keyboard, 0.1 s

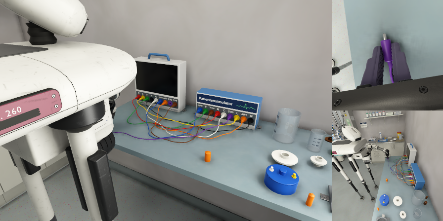R -339 520 937, -38 91 17, 41 0 91, 13. Base. Camera 535, -1 42 91, 100 2 0

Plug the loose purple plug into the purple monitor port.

> d1 r7 w1 e1 x13
